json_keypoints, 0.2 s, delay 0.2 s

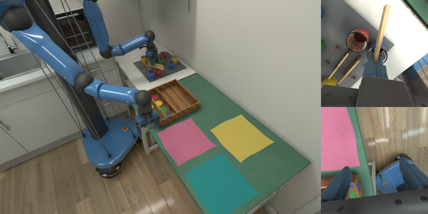R 636 -151 162, 0 0 -100, -50 -87 0, 94. L 309 425 138, 0 1 -100, -3 -100 -1, 4. Base. Camera 1019 -601 920, -39 58 -71, 87 49 -7
{"right": {"points": [635.9, -150.6, 281.7, 664.2, -101.4, 161.6, 607.3, -200.3, 161.9]}, "left": {"points": [309.2, 424.3, 257.8, 308.5, 413.1, 137.7, 309.3, 436.8, 137.8]}, "base": [0.0, 0.0, 0.000]}

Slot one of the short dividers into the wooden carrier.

{"right": {"points": [636.0, -150.9, 281.8, 664.3, -101.6, 161.7, 607.4, -200.4, 161.9]}, "left": {"points": [370.0, 360.9, 256.6, 372.6, 351.2, 136.6, 368.5, 370.8, 136.6]}, "base": [0.0, 0.1, 0.000]}
